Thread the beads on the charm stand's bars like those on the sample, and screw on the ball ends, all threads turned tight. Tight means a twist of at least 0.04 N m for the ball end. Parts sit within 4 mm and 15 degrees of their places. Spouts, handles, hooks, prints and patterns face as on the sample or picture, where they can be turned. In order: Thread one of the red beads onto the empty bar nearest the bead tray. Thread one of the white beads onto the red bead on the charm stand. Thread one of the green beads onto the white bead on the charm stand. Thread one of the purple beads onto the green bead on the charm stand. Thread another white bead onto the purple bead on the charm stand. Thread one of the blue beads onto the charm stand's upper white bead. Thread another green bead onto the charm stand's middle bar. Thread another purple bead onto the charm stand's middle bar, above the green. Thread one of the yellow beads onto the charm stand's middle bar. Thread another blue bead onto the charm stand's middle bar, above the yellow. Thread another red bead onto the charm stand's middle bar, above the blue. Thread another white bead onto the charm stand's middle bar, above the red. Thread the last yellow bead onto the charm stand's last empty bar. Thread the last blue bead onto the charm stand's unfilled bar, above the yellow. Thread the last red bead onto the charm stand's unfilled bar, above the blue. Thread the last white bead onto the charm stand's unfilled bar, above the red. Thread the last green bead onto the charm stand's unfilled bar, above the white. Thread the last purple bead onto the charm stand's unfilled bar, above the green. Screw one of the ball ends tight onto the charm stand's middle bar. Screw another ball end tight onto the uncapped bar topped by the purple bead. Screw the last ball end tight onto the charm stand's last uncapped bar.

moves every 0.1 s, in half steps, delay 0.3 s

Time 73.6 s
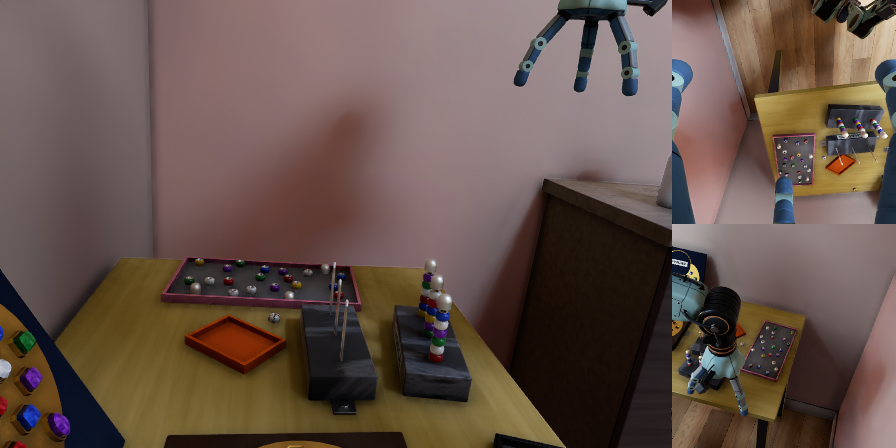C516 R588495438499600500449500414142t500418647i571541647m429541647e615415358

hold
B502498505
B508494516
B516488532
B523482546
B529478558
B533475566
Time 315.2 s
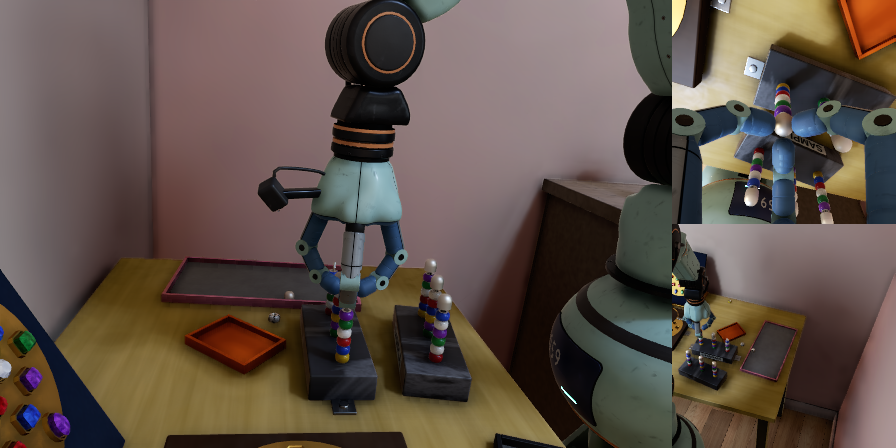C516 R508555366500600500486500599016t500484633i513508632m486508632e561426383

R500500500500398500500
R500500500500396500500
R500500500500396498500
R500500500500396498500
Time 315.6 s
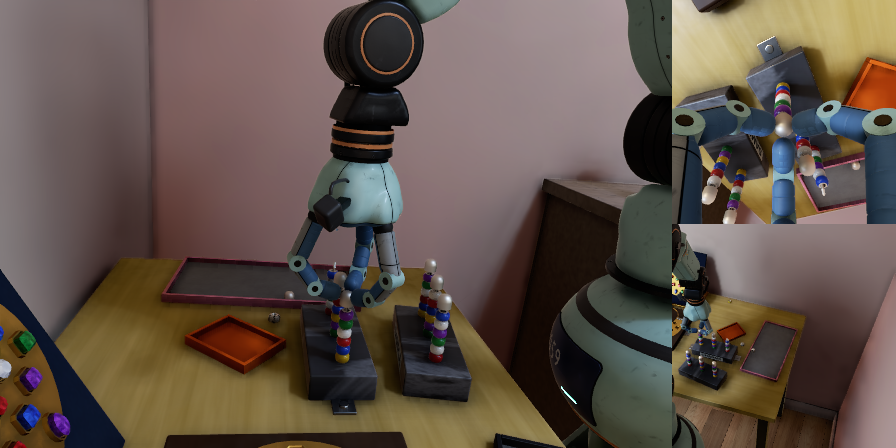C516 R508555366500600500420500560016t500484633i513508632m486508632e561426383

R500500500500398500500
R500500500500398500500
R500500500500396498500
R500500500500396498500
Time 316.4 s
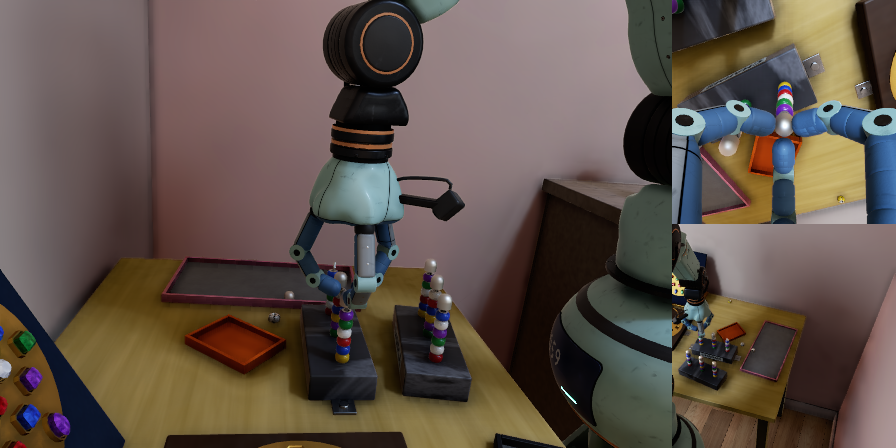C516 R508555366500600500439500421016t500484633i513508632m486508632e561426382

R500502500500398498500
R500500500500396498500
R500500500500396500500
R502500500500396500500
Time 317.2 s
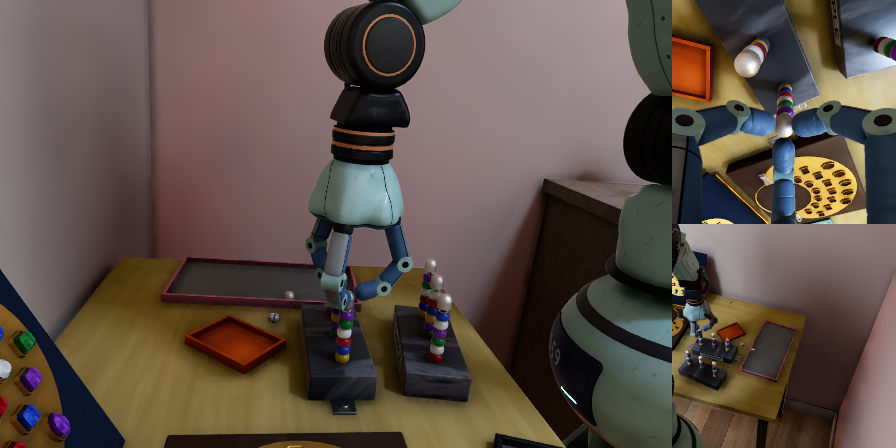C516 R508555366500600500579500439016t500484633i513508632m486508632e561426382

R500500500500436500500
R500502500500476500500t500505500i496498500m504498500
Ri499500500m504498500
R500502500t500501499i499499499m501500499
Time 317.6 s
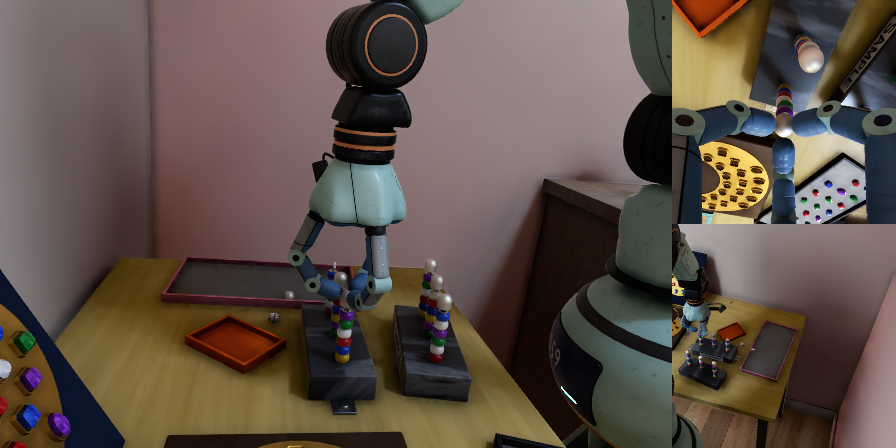C516 R508555366499600500600501507012t500486633i512507633m487507633e561426382

Rt500503497i496497497m504498497
Rt500505496i493495495m506496495
R500502500500506498500t500504497i494496496m505497496
R500502500500540500500
R500502500500580500500m506497496
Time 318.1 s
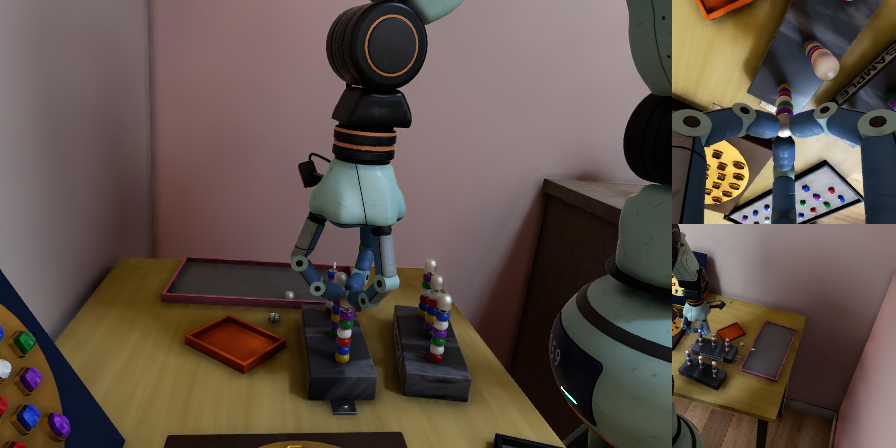C516 R508555366499600500599501511009t500488633i511507633m489506633e561426382

R500502500500600500500t500505497i493496496
R498502500500604500500i492496495m507496495
R498502500500604500500
R500502500500604502500
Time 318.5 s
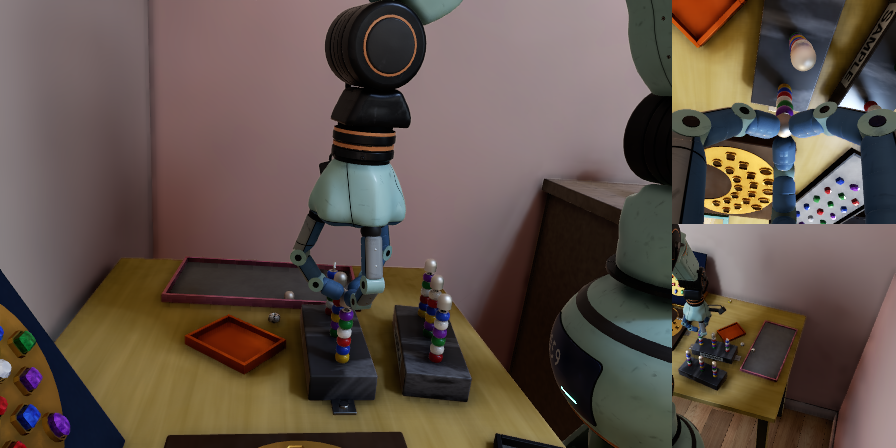C516 R508555366500600500593500463009t500488633i511506633m489506633e561426382

R500502500500604502500
R498502500500606500500
R498502500500606500500
R500502500500604500500
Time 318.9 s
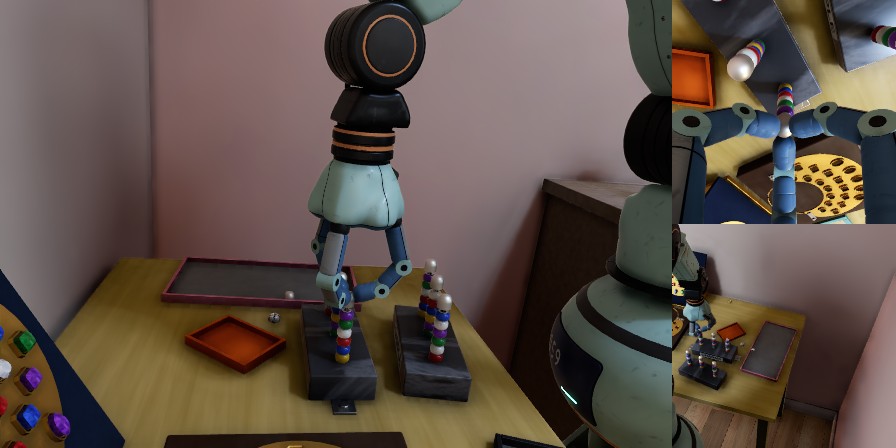C516 R508555366500600500541501409009t500488633i511506633m489506633e561426382

R500502502500604500500
R500502502500604500500
R500502502500604500500
R500502502500604500500
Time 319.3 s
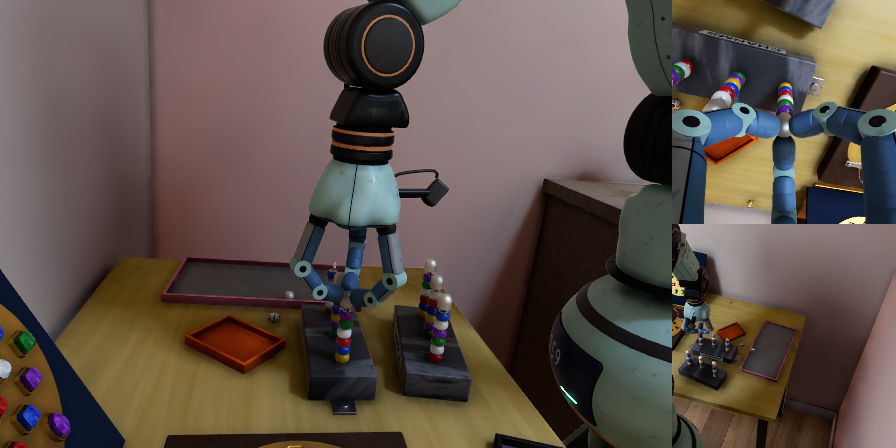C516 R508555366500600500464500407009t500488633i512507633m489506633e560426382

R500502500500606500500
R500502500500604500500
R500502502502604500500
R500502502502604500500
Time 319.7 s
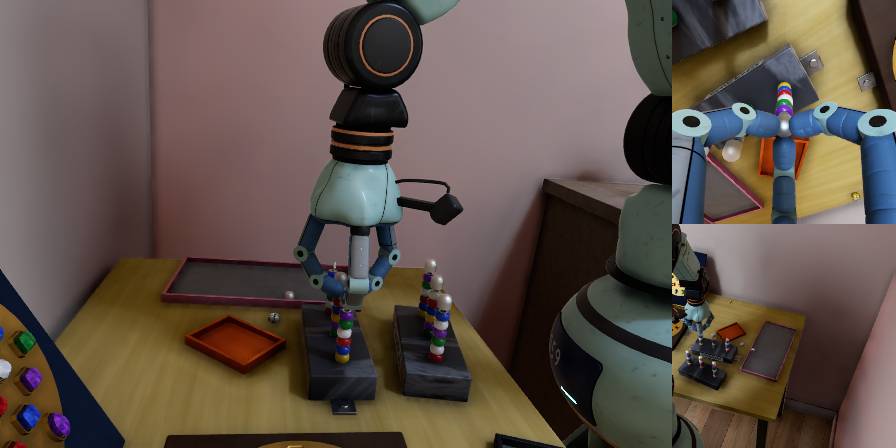C516 R508555366500600500409500459009t500488633i511506633m489506633e560426383

R500502500500604502500
R500502500500604502500
R500502500500604500500
R500502500500604500500
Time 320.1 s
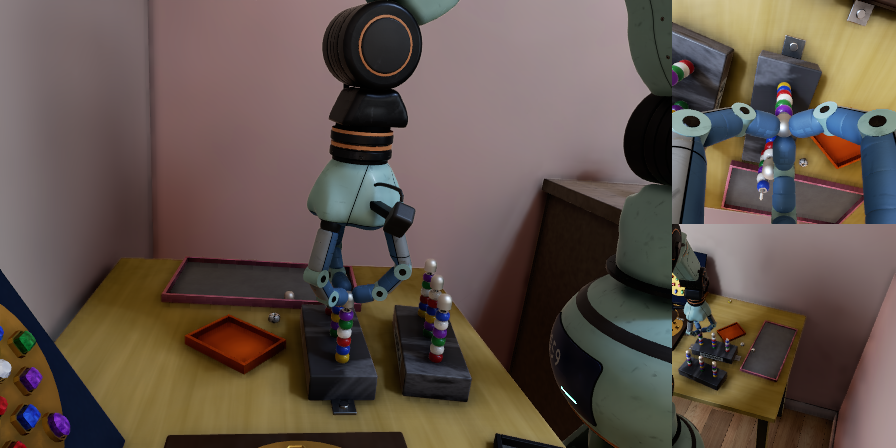C516 R508555366500600500406500535009t500488633i511506633m489506633e561426383

R500502500500602500500
R500502500500604500500
R500502500502604500500
R500502500502604500500
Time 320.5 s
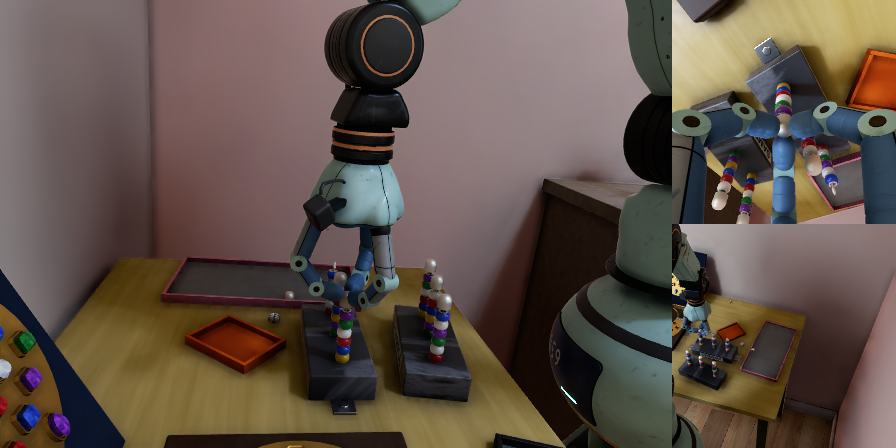C516 R508556366500600499458501591009t500488633i511507633m489506633e561426383

R500502500500604502500
R500502500500604502500
R500502500500604500500
R500502500500598500500
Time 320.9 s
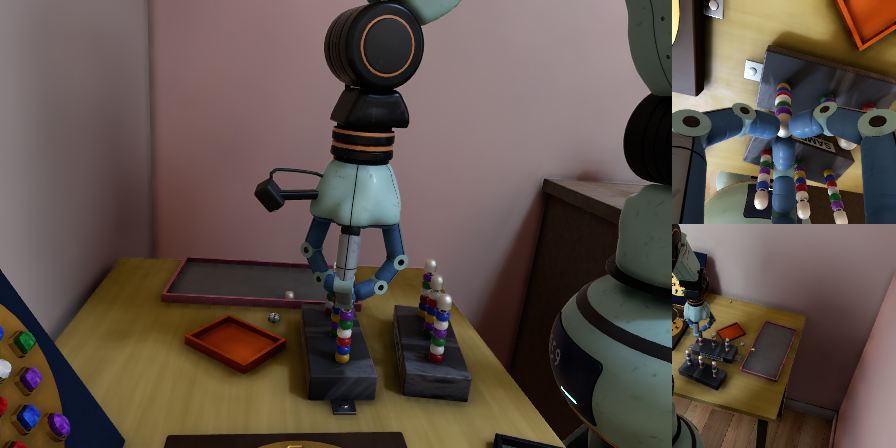C516 R508556366500600500534500594009t500488633i511506633m489506633e561426383

R500502500500564500500
R500502500500522500500
R500502500500504500500
hold
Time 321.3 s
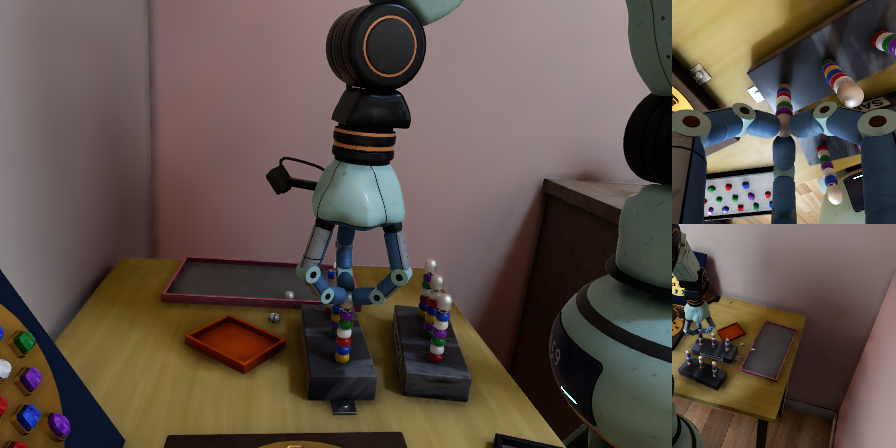C516 R508556366500600500586501552009t500488633i511506633m489506633e561426383

Ri493497496m506496496
R500500500t500502499i497499498m502498498
Rt500499500i501500500m499500500
Rt500497500i503502500m497502500
Rt500496500
Rt500497500
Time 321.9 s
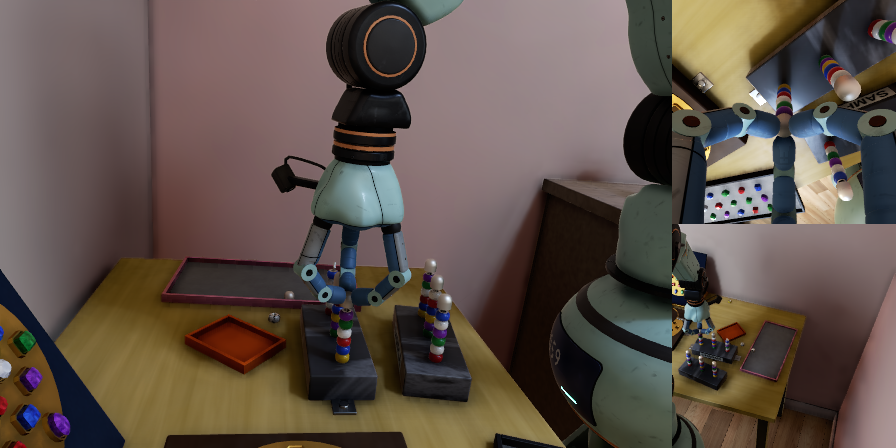C516 R508556366500600500586501551010t500487633i512507633m489506633e561426383

R500500500500494500500i501500500
R500500500500458500500
R500500500500416500500
R500500500500394500500
R500500500500390500500
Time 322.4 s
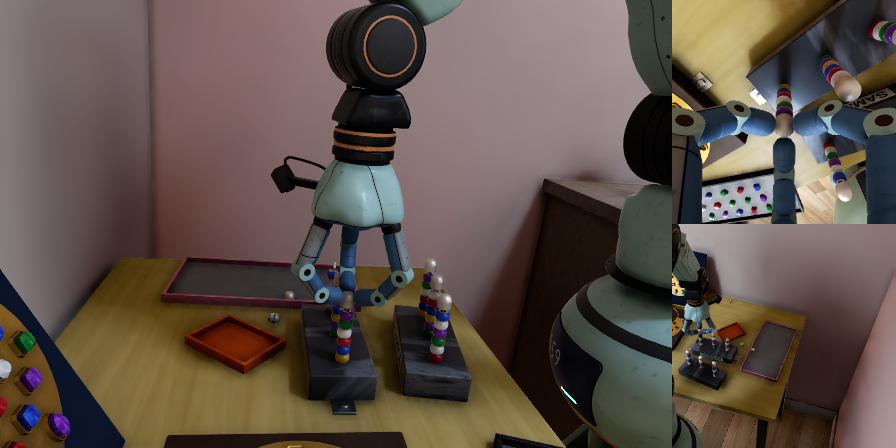C516 R508556366500600500583501556016t500484633i514508633m487508633e561426383

R500500500500390500500
R500500500500390498500
R500500500500390498500
R498500500500390500500
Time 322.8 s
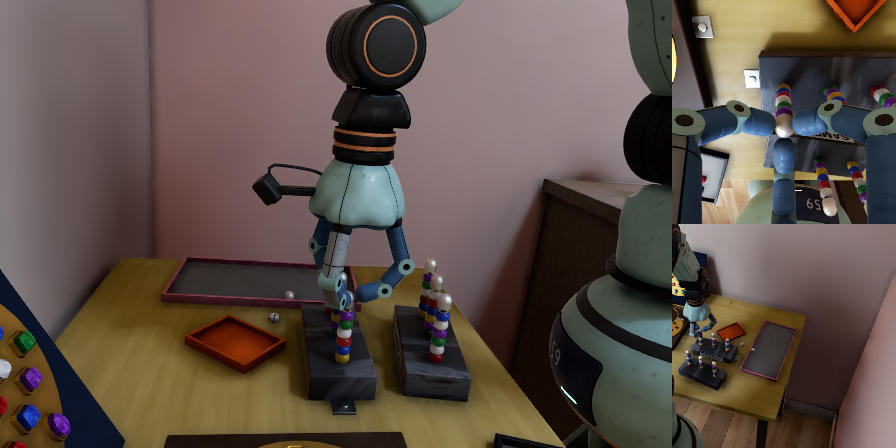C516 R508556366500600500519500598016t500484633i514508633m486508633e561426383

R498500500500388500500
R500500500500390500500
R500500500500390498500
R500500500500390498500
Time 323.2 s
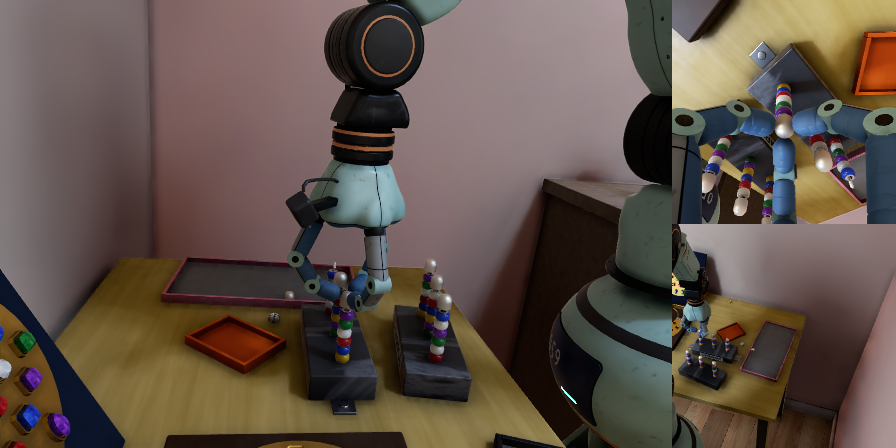C516 R508556366500600500440500580016t500484633i514508633m486508633e561426382

R500500500500390500500
R500500500500390500500
R500500500500390498500
R500500500500390498500
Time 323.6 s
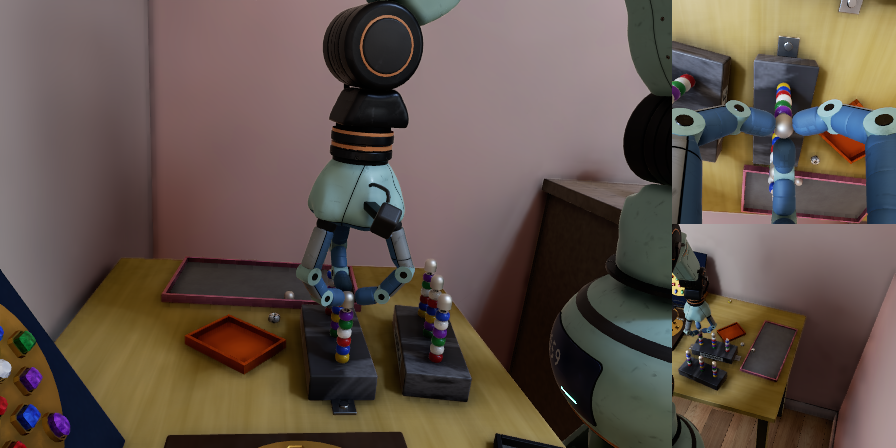C516 R508556366500600500400500509016t500484633i514508633m486508633e561426382

R500500500500388500500
R500500500500390500500
R500500500500390498500
R500500500500390498500
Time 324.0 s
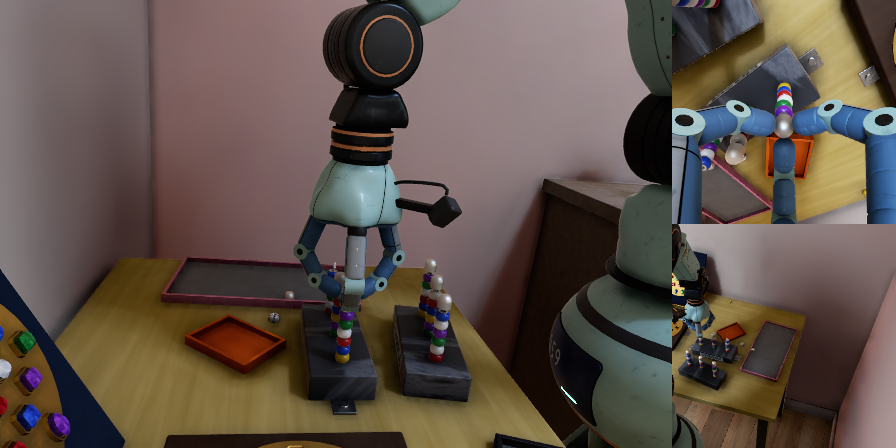C516 R508556366500600500427500432016t500484633i514508633m486508633e561426382

R500500500500390500500
R500500500500390500500
R500500500500388500500
R500500500500390500500
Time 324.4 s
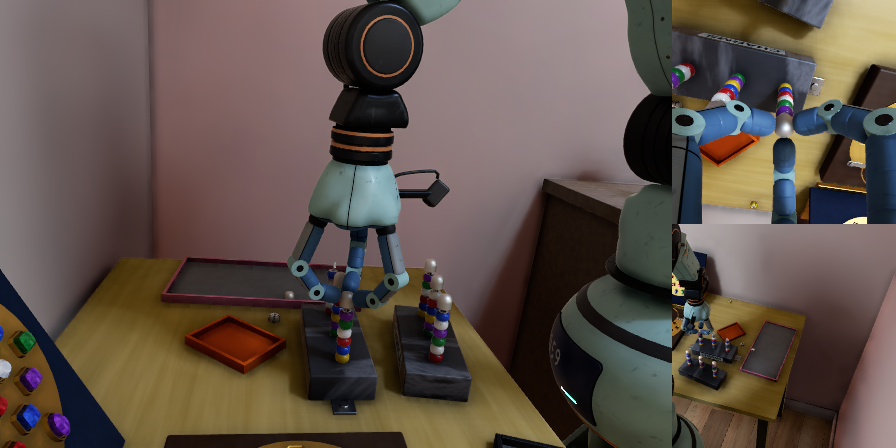C516 R508556366500600500501500400016t500484633i514508633m486508633e561426382

R500500500500390500500
R500500500500390498500
R500500500500390498500
R500500500500394500500
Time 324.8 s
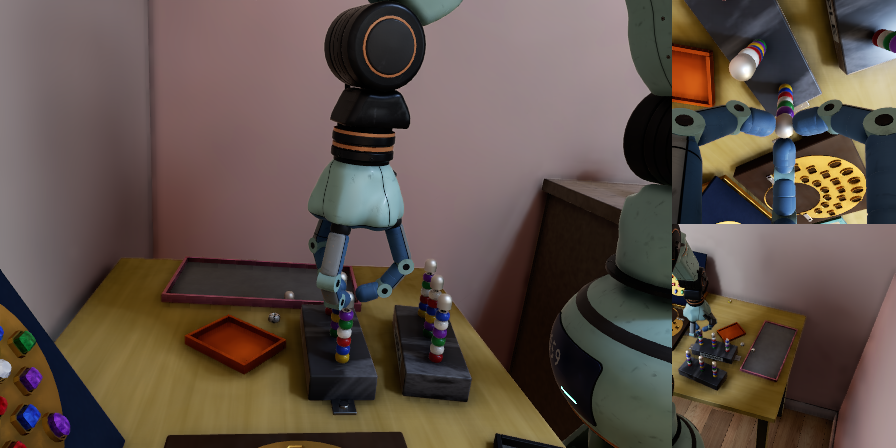C516 R508556366500600501575501434016t500484633i514508633m486508633e561426382

R500502500500432500500
R500506500
R500504500500496500500
hold
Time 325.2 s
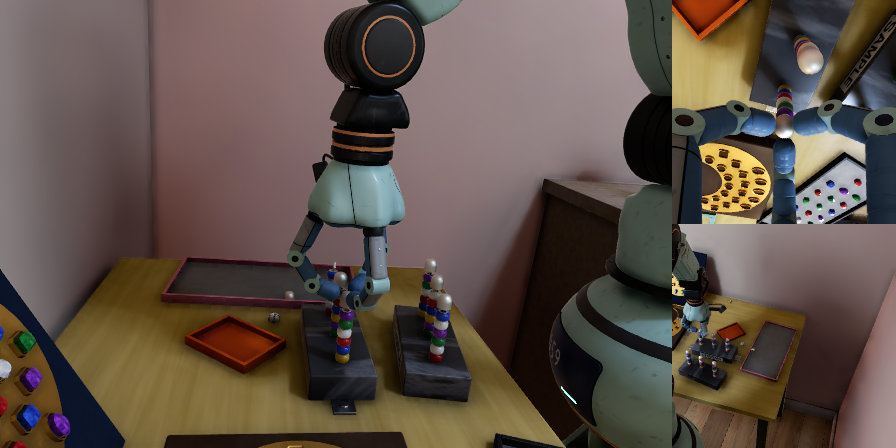C516 R508556366500600500600500506016t500484633i514508633m486508633e561426382

R500500500
Rt500505500i495498500m504497500
hold
Rt500505500i495498500m504497500
Rt500501499i498499499m502499499
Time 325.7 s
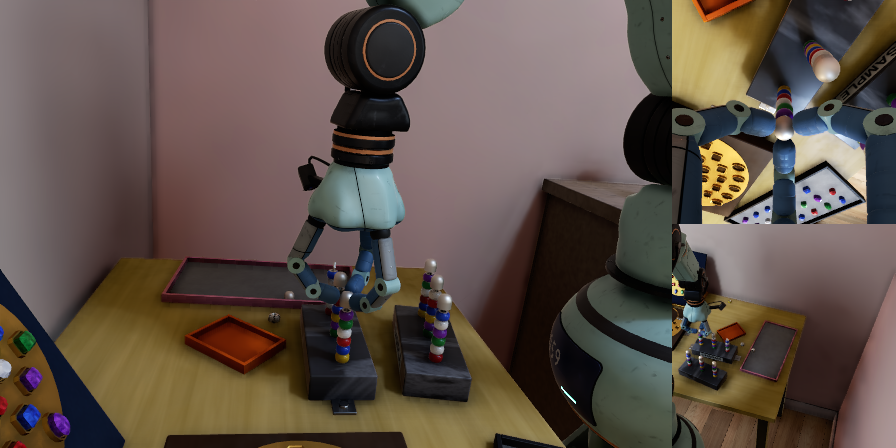C516 R508556366500600500599500511016t500484633i514508633m486508633e560427382

Rt500504496i494497495m506497495
Rt500507495i491494492m510494492
Rt500508494i489494491m511494491
Ri490494492
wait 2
